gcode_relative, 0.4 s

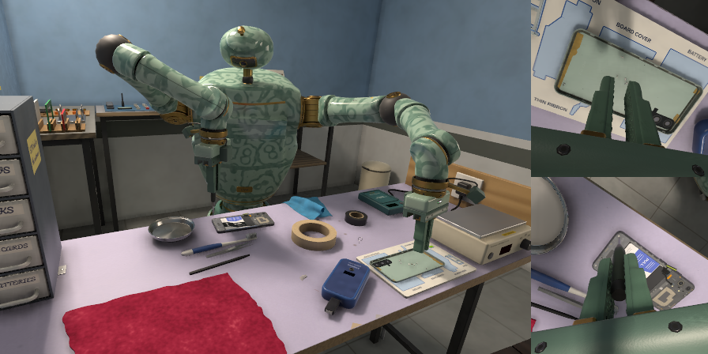R 493 -92 103, 1 -1 -100, -92 39 -1, 11. L 699 377 55, 11 3 -99, 57 -82 4, 12. Base. Camera 1282 -34 419, -94 9 -34, 8 100 5

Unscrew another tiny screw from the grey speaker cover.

T1 G91 G1 X0.2 Y-0.2 Z-0.9 A0.6 B-0.4 C-50.7 S0.0
